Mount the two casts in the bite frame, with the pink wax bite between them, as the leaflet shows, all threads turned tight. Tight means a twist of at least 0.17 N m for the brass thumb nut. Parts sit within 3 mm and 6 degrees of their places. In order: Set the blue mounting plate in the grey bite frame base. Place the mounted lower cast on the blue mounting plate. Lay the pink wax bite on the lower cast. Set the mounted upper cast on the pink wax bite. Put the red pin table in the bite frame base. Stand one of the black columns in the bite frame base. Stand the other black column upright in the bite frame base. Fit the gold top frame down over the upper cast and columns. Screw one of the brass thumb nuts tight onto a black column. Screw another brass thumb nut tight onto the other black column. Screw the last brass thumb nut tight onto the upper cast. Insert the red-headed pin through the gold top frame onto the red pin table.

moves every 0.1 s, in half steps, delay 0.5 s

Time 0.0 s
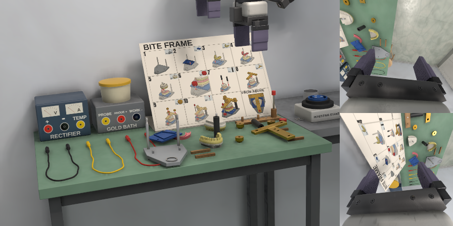C516 R526539668500600500528500404094e592521709 L547552575500600500528500404094e621507540

hold
R511506503500502500500 L513502502
R529518506500504500500 L534506505
R557534510500506500500 L566514512
R581550514500508500500 L593520518
R597558518500512500500 L613524520
R605562518500512500500 L621524523
R607558519500512500500 L621524523
R608554521500512500500 L619524524
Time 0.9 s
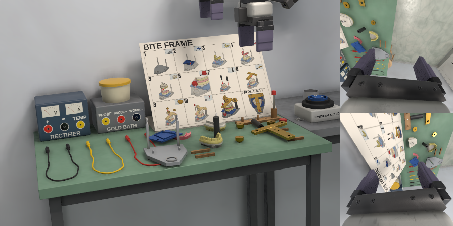C516 R532543669500600500526500403094e598523711 L554553577500600500528500404094e627509539

R611550522500512500500 L619524524
R614544522500512500500 L621524523e585496481
R616538521500510500500 L621526523
R617532520500508500500 L620526521
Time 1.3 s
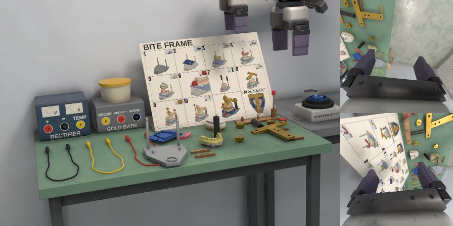C516 R554555673500600500517500402094e621527717 L579558581500600500528500404094e646513534

R618528522502508499500 L619524524
R618524522499508498500 L621522523
R618520522499508498500 L621524523
R621518523500508500500 L621524523e574474495
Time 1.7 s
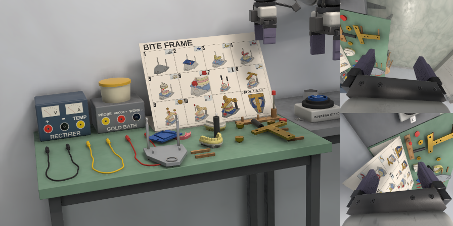C516 R578565678499600500509500400094e646525724 L605563586500600500528500404094e665513531

R621518523500508500500 L619524524e570472495
R621520523500508500500 L619524524e570472500
R617520523500506500500 L618524522e568474504
R613518520500506500500 L615522519e561474505
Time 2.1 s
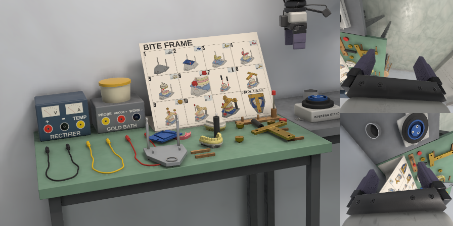C516 R604570682500600500503500400094e669515730 L631568591500600500528500404094e683509530

R593514518500506500500 L594518516
R568510512 L567512513
R536506506500502500500 L536508509
hold
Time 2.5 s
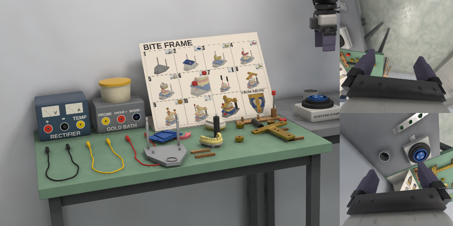C516 R629574687500600500497500400094e689499735 L656573596500600500528500404094e698504529

hold
R498500501
L500500500
B501500498
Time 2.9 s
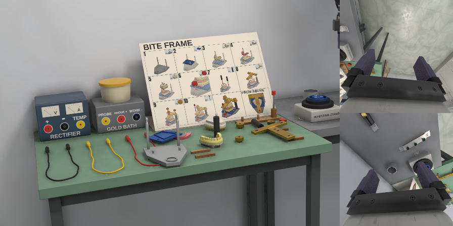C516 R645576690500600500494500400094e698488736 L672576599500600500528500404094e706500531

B504500493
B509500486
B514500479
B518500473
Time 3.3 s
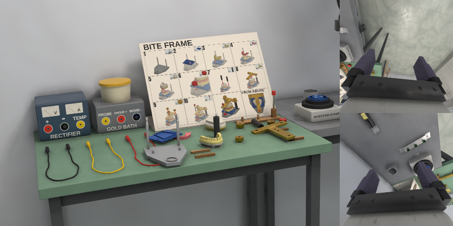C516 R645576690500600500494500400094e698488736 L672576599500600500528500404094e706500531

B523501466
B528502459
B533503453
B537504448
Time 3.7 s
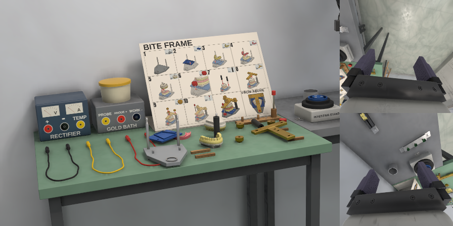C516 R644576690500600500490500400094e698488734 L667576597500600500525500403094e698500528

B542506442
B547509437
B552513432
B555517428
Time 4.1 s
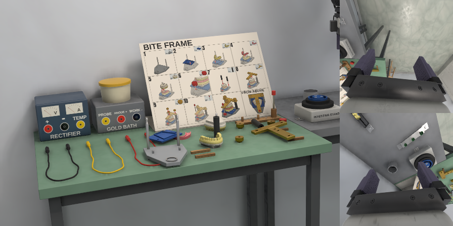C516 R638576687500600500479500402094e697488724 L651576593500600500513500401094e674500520

B558521425
B561525422
B562529419
B563535417
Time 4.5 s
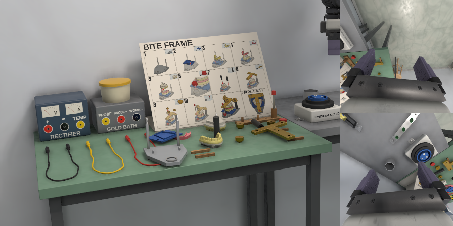C516 R628576682500600500461500408094e693488707 L623576586500600500495500400094e632500511

B562540416
B560544415
B557548414
B554551415
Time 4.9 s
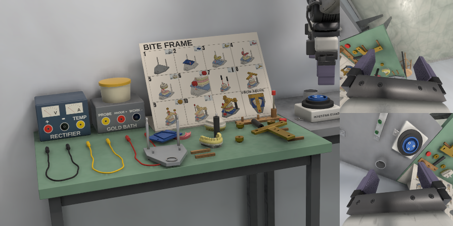C516 R612576671500600500441500419094e681488682 L585576580500600500472500404094e577500504

B551554416
B546556417
B540556419
B534555422
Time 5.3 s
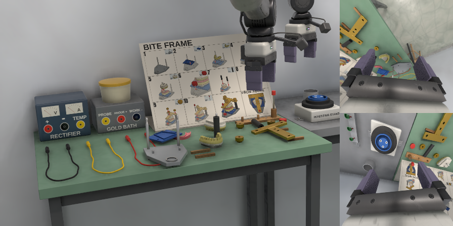C516 R592576657500600500423500436094e662488649 L544576575500600500449500414094e517500504

B529554426
B525552429
B520549433
B516545438
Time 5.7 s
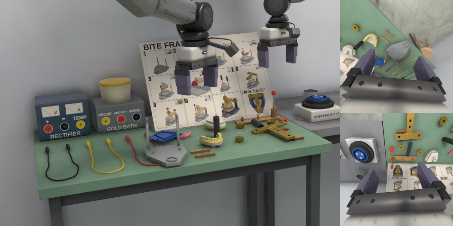C516 R571576641500600500410500457094e637488616 L504576573500600500429500429094e461500511

B512541443
B509537448
B506532454
B504527461
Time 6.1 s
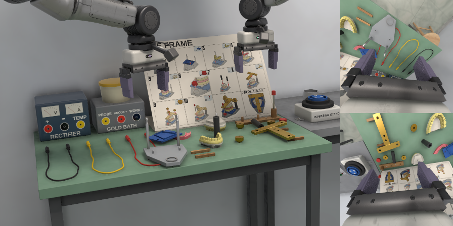C516 R553576626500600500403500477094e613488588 L473576574500600500416500446094e418500522

B503522467
B502518473
B501513480
B501508487
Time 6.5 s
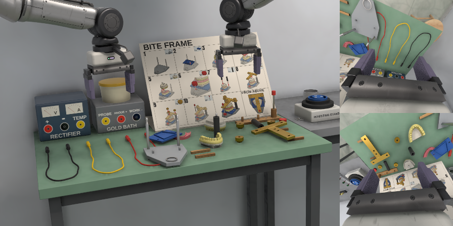C516 R541576614500600500400500493094e594488567 L454576575500600500409500460094e391500533

B500504494
hold
hold
hold
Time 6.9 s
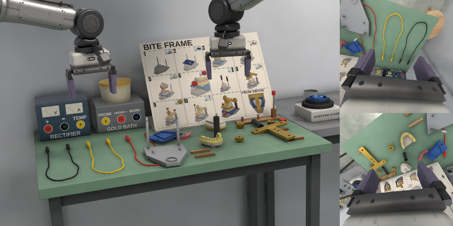C516 R535576608500600500400500501094e583488557 L444576577500600500405500467094e378500540

hold
hold
hold
R485512507500492500500
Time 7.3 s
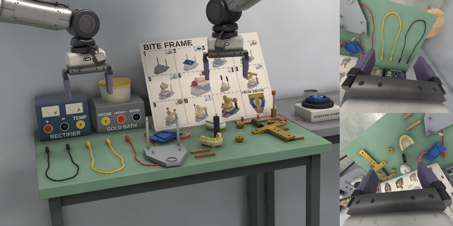C516 R534576607500600500400500502094e582488556 L444576577500600500405500468094e377500541

R465526512500482500500
R442542521502472499500
R429554526502464499500
R422560529499460498500
